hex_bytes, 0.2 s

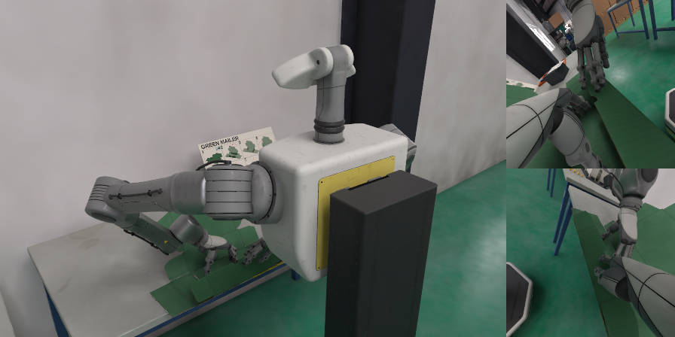R 57 880 1251, 20 98 -2, -97 20 10, 40, tips 30 104 101, 29 154 105, 16 166 109, -22 161 99. L -141 909 1271, 1 100 2, -78 2 -62, 98, tips 9 6 134, 25 -108 135, 6 -109 135, -11 -109 131. Base. Camera 1726, -1 39 92, 100 3 0

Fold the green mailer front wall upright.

8008008008008008009FB8008008008008008007DA7F98098147EB815800800800800800800051800800800800800800800800800800800800800800800
